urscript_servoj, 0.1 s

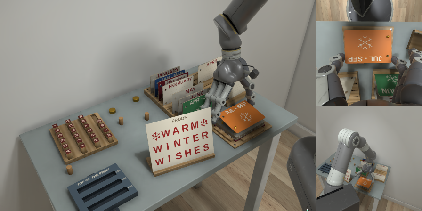R joints 60 26 -4 116 -16 61 -115, 240 -368 63, -13 21 -97, 83 56 2, 133, tips 0 -81 176, 30 111 167, 0 75 178, -30 113 167. Torso joints 699. Base. Camera 445 464 692, 5 -80 -60, -100 -4 -2
servoj([1.0415, 0.4507, -0.0717, 2.0260, -0.2721, 1.0699, -2.0057])
rq_move(33)
set_thumb([0.000, -0.081, 0.176])
set_index([0.030, 0.111, 0.167])
set_middle([0.000, 0.075, 0.178])
set_ring([-0.030, 0.113, 0.167])
set_torso([0.699])
set_base([0.000, 0.000, 0.0000])

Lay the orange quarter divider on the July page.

servoj([1.0418, 0.4596, -0.0718, 2.0262, -0.2686, 1.0576, -2.0026])
rq_move(57)
set_thumb([0.000, -0.078, 0.177])
set_middle([0.000, 0.070, 0.178])
set_ring([-0.030, 0.117, 0.163])
set_base([0.000, 0.000, -0.0001])
